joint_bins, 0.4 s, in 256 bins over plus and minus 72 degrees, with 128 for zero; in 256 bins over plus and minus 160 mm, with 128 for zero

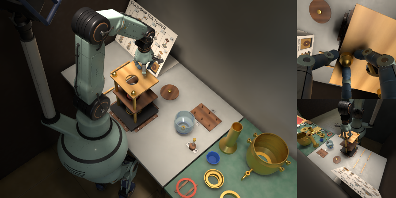R joints 15 0 130 3 44 -162, 317 -82 1030, 0 1 -100, -82 57 0, 34, tips 0 -25 147, 22 13 146, -22 12 147. Torso joints 290. Base. Camera -583 -529 2256, 51 24 -83, 43 -90 1

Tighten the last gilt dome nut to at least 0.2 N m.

128 128 128 127 128 139 42 128 132 128 125 127 128 132 125 128 128 128 128 128
